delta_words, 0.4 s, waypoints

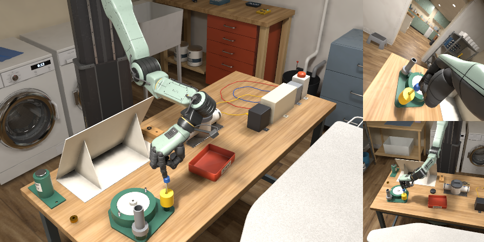R -65 799 956, -15 98 -10, -84 -18 -51, 0, tips 28 53 97, 23 58 149, 8 53 90, -14 48 80. Base. Camera 1819, -1 53 85, 100 1 0

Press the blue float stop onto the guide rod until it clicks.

R down 14 away 2 tipaway 1 tipright 1t500500500i500498500m500499500r500500500 B499500500
